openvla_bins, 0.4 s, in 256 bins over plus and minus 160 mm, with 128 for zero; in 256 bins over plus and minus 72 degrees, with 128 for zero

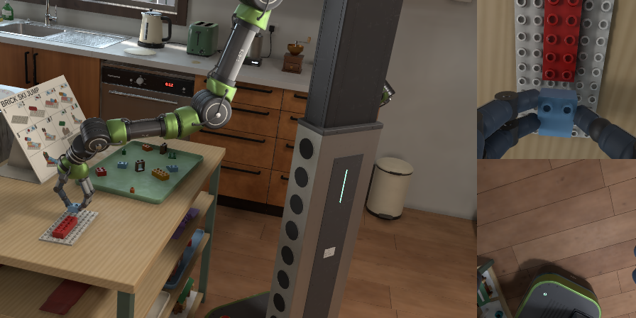R 522 -101 2304, -9 89 44, 92 24 -32, 126, tips 0 -75 146, 12 74 147, -12 74 147. L -481 131 1537, -7 92 38, -98 -13 13, 25, tips 0 22 145, 12 -21 146, -12 -21 147. Base. Camera 814, 12 -92 -38

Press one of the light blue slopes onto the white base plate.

128 128 128 128 128 128 255 128 128 128 128 128 128 128 128 128 128 128 128 128 128 128 21 128 128 128 128 128 128 128 128 128 128 128 128
